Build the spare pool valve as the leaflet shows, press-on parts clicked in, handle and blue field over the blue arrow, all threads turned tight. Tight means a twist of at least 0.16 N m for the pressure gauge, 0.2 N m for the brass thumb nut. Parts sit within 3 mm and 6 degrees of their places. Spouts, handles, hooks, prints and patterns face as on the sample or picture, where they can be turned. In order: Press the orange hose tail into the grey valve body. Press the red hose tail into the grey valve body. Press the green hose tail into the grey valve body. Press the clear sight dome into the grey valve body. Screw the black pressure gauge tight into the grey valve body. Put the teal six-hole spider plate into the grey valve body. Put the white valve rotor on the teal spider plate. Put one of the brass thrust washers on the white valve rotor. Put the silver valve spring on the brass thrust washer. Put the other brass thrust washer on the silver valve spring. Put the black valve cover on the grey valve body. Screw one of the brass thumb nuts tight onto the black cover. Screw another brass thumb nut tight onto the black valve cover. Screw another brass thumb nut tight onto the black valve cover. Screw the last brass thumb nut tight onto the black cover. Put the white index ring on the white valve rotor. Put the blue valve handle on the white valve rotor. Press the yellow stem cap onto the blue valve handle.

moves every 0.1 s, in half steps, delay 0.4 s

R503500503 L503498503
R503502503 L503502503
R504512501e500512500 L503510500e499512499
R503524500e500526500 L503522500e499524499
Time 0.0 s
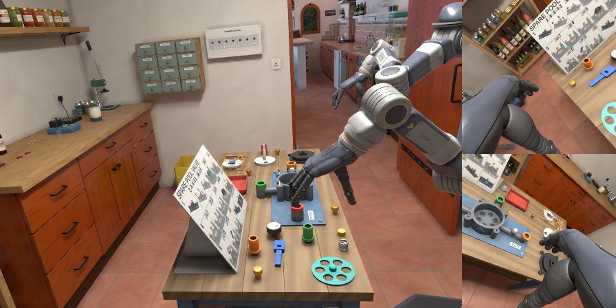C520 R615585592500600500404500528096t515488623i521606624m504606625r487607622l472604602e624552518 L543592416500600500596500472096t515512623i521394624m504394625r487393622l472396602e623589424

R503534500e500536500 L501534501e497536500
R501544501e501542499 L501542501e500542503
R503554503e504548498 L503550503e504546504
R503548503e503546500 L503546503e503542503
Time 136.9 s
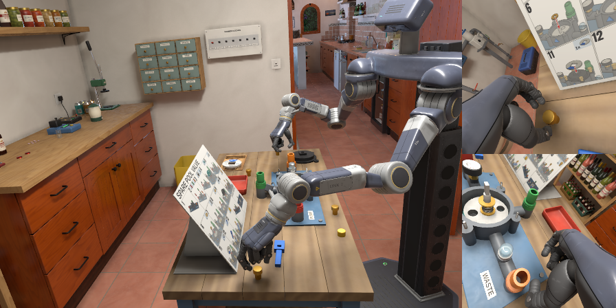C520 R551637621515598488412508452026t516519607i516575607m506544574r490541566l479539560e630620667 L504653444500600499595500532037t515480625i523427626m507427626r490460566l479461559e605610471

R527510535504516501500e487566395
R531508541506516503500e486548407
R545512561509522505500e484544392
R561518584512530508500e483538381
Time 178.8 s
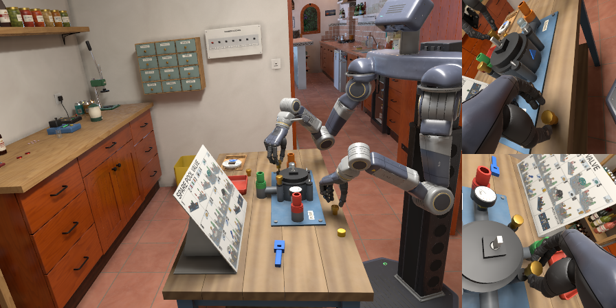C520 R537633580500600500428500431019t515530624i524564626m507564625r490543556l478542551e598632637 L580653521500600500548500412035t516478624i523428626m506428625r490460566l478461559e652645496

R503498503
hold
R503498500i498491497m499494498
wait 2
R503502500497500500500
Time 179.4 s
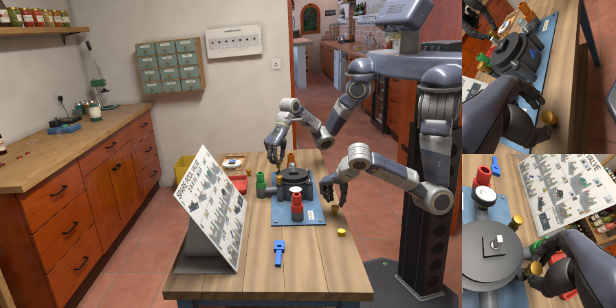C520 R537633580500600500428500431019t515530624i524564626m507564625r490543556l478542551e598632637 L580653521500600500548500412035t516478624i523428626m506428625r490460566l478461559e652645496

R503506500494500500500
R503510500
R501514501
R501516501
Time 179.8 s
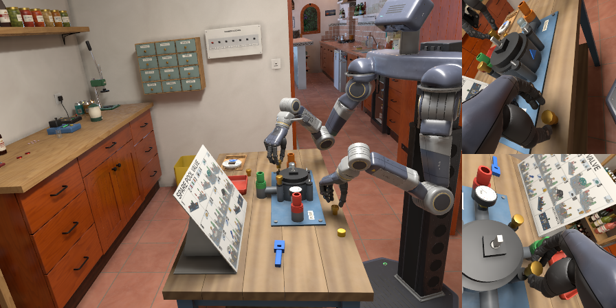C520 R537633580500600500428500431019t515530625i524564625m506564625r490543556l478542551e599633637 L580653521500600500548500412035t516478624i523428626m506428625r490460566l478461559e652645496

R503516500
hold
hold
hold
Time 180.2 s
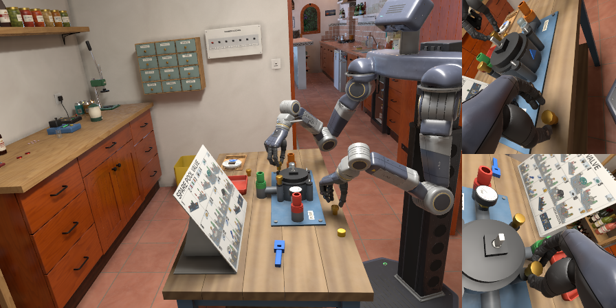C520 R537636580500600497428498431019t515530625i524564625m506564625r490543556l478542551e602635636 L580653521500600500548500412035t516478624i523428626m506428625r490460566l478461559e652645496

R501500499503500500500t502511497i499493498m500496499e493494507
R504498493507502501500t501504499i500498499m500499499
R514498481t500499500i500501500m500501500
R529498470t500498500i500503500m500502500
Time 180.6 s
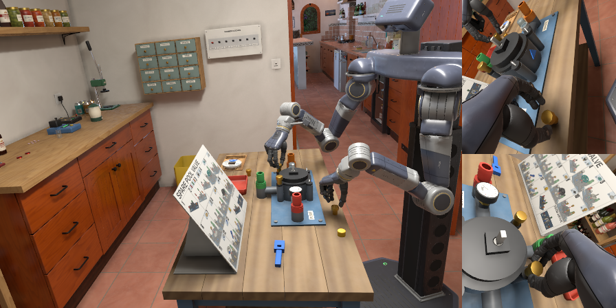C520 R537637580500600497428498431019t515530625i524564625m506564625r490543556l478542551e603635636 L580653521500600500548500412035t516478624i523428626m506428625r490460566l478461559e652645496

R539498484t501498500i500505501m500503500
R536498508t500496500i500505500m500504500
R506500529t500495500i500504500r500498503l500500503
R475500542r500498506l500499503
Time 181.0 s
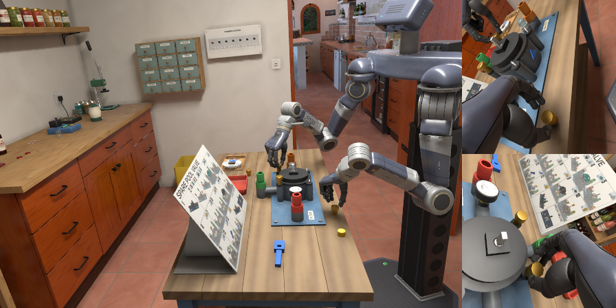C520 R539637578500600500427500432021t515529625i524564625m506566625r490543556l478542551e602635635 L580653521500600500548500412035t516478624i523428626m506428625r490460566l478461559e652645496

R456500552r500499505l501498506
R452502551r500500503
R452502511m499491498r500500502l500500503
R460500467i498492499m500498500r500500502l500500502
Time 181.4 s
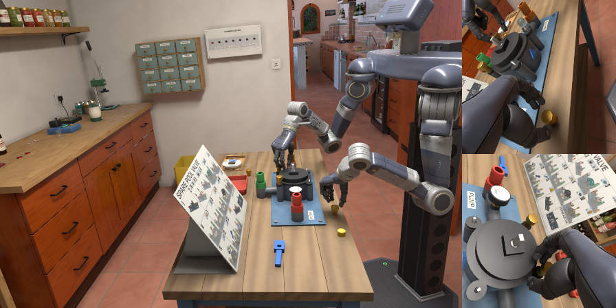C520 R543637579500600500428500431033t515524625i524570625m507575626r490542558l478541552e605636636 L580653520500600500548500412035t516478624i523428626m506428625r490460566l478461559e652645496

R487498451r500500502l500500502
R516498458i500499500m501501500r500500502e493498493
R530498463r500500502
R541498467t508504500i500501500l500499501
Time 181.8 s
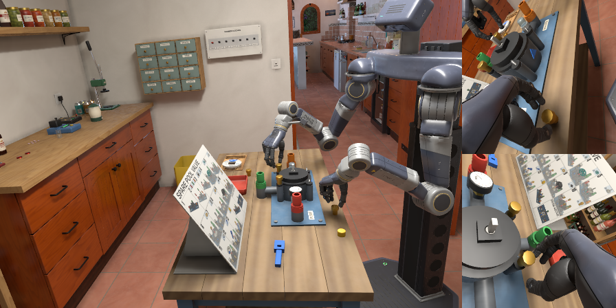C520 R533637584500600500427500431032t515523625i524571625m506569625r490541562l479540557e599632637 L580653521500600500548500412035t516478624i523428626m506428625r490460566l478461559e652645497

R556498488t513509500r500499501
R559498518t509511499r500499501
R523500540t501503499
R481500548t498500500
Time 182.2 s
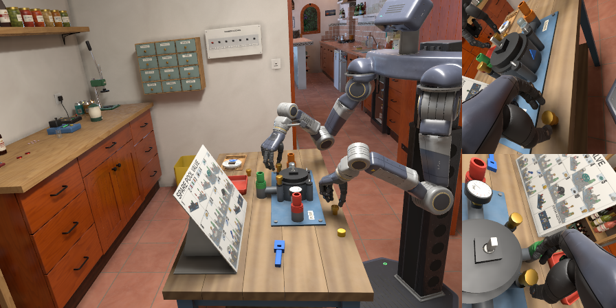C520 R535637576500600501427500432041t506514624i524570625m507570625r490541565l479540559e599633635 L580653521500600500548500412035t516478624i523428626m506428625r490460566l478461559e652645497

R459500552t497498500
R450502550m497492499
R452502511m498490498
R461500465i498492499m499497499
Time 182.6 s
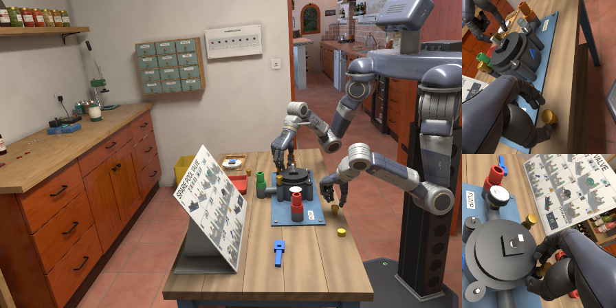C520 R543637579500600500428500431032t517525624i524570625m508574626r490540566l478539560e605636636 L580653520500600500548500412035t516478624i523428626m506428625r490460566l478461559e652645496

R489498450i499498500m501500500e467486495
R516498458m500502500
R530498463
R541498467t508504500m500501500
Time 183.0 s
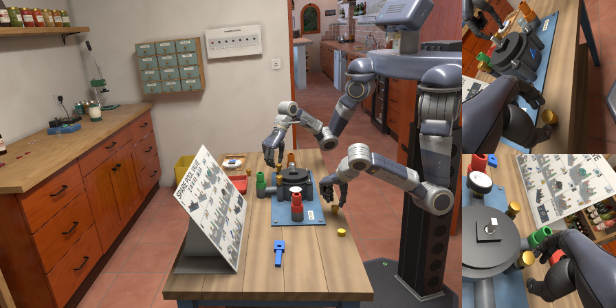C520 R533638584500600500427500431032t515523624i524571625m506569625r490540566l478539560e599632637 L580653521500600500548500412035t516478624i523428626m506428625r490460566l478461559e652645497

R556498488t513509501
R558498519t510511500i501500500
R523500540t502503500
R483500546t498500500
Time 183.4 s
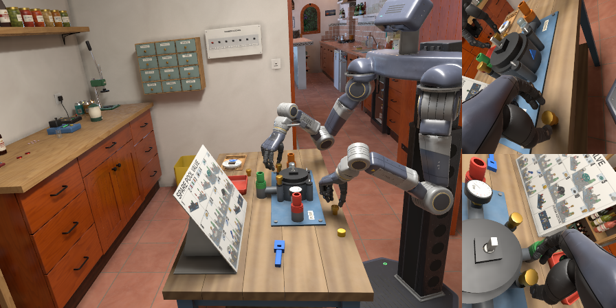C520 R535638576500600501427500432041t506514624i523570625m506570625r490540566l478539560e599633636 L580653521500600500548500412035t516478624i523428626m506428625r490460566l478461559e652645497

R459500552t497498500
R450502550m498491499
R452502511t499499500i498496499m498490498
R461500465i497492499m499497500
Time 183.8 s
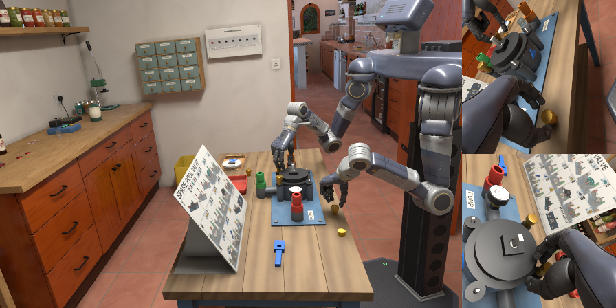C520 R542637580499600500428499431034t517525624i524570625m508578626r490540566l478539560e605636636 L580653520500600500548500412035t516478624i523428626m506428625r490460566l478461559e652645496

R487498451i499498500m500501500
R516498458e493498493
R530498463
R539498465t508504500
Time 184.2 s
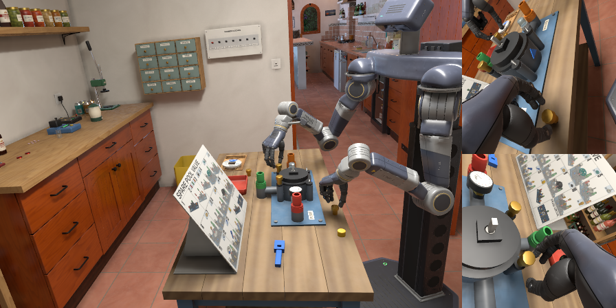C520 R533638584500600500427500431032t515523624i524571625m506569625r490540566l478539560e599633637 L580653521500600500548500412035t516478624i523428626m506428625r490460566l478461559e652645497

R556498488t512509500
R559500521t509511499
R523500540t502503500
R481498545t498500500
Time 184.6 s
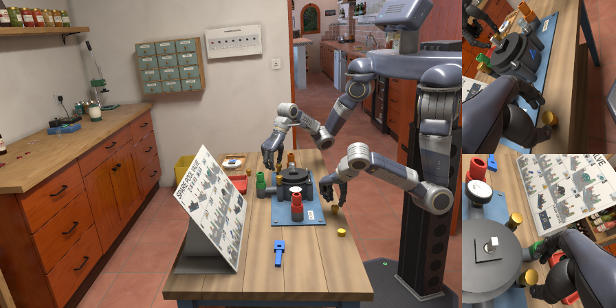C520 R535638576500600501427500432041t507514624i523570626m506571625r490540566l478539560e599633636 L580653521500600500548500412035t516478624i523428626m506428625r490460566l478461559e652644497

R458500551500500500500t497498500
R452502551m498491498
R452500511m499490498
R461498465i499492499m500497500
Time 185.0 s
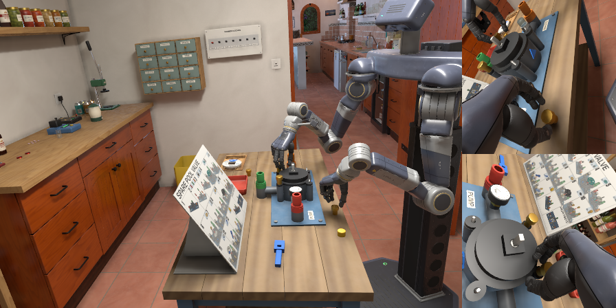C520 R543637579500600500428500431033t518525624i523570626m508575626r490540566l478539560e606636636 L580653520500600500548500412035t516478624i523428626m506428625r490460566l478461559e652644497

R487498451m500501500e466486493
R516500458i500500499e490498493
R530498463i500501500
R536498465t508504500
